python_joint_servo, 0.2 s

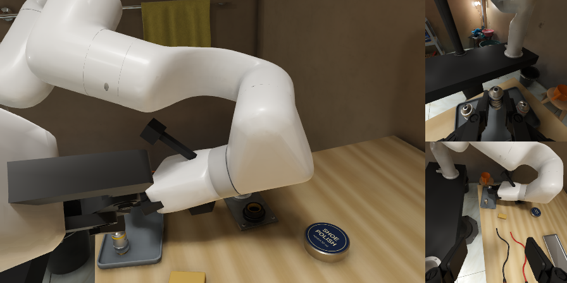R joints 10 -50 -20 147 32 75 -100, 338 -249 289, 17 71 -69, 99 -9 15, 89. L joints 56 67 -44 53 34 142 172, 376 43 84, -84 41 -36, 44 90 0, 23. Camera 415 -402 409, 18 86 -48, 97 -22 -4
right.servo_j([0.168, -0.870, -0.350, 2.566, 0.558, 1.316, -1.740])
right.gripper.move(0.089)
left.servo_j([0.977, 1.167, -0.770, 0.922, 0.595, 2.470, 2.999])
left.gripper.move(0.023)

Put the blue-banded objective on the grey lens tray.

left.servo_j([0.981, 1.170, -0.769, 0.930, 0.597, 2.460, 2.997])
left.gripper.move(0.000)
